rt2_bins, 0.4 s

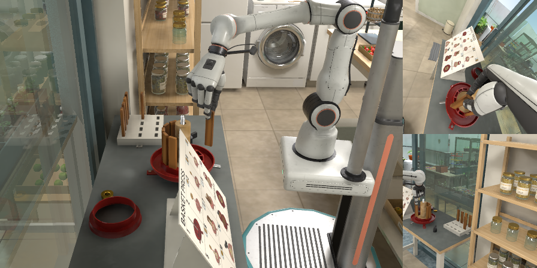R 469 185 230, 2 -2 -100, 37 93 -1, 0, tips 21 54 176, 23 81 179, 9 64 89, -14 61 80, -31 59 72. Base. Camera 388 1469 870, 7 -87 -49, -99 -10 2

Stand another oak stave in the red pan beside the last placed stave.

0 133 175 130 129 127 182 255 128 128 128 128 128 128 128 128 128 128 128 128 128 128 128 128 128 128
